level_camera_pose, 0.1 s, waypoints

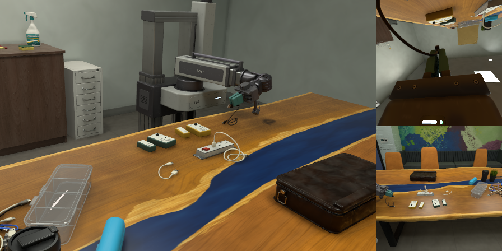R 222 431 1562, -78 37 -51, 55 0 -84, 6. Base. Camera 545, 2 33 94, 100 -6 0
R555608641422537449555500416006 B500500500

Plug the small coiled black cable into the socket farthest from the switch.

R555600641423539450555500416000
